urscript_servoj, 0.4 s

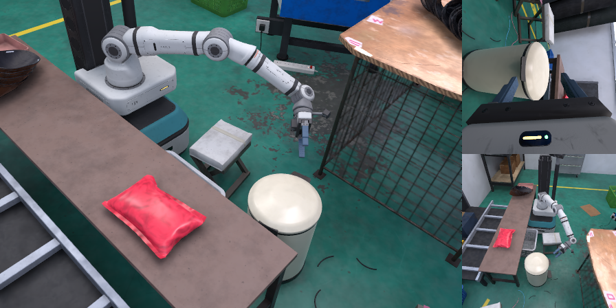R joints -29 74 46 -77 71 -150, 835 199 437, 61 -71 -35, 17 -32 93, 86. Torso joints 26. Camera 1297 -762 1403, -45 55 -70, 73 68 6
servoj([-0.5106, 1.2940, 0.8046, -1.3450, 1.2337, -2.6096])
rq_move(55)
set_torso([0.026])

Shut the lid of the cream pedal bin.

servoj([-0.5285, 1.2435, 0.8407, -1.3262, 1.2519, -2.6241])
rq_move(23)
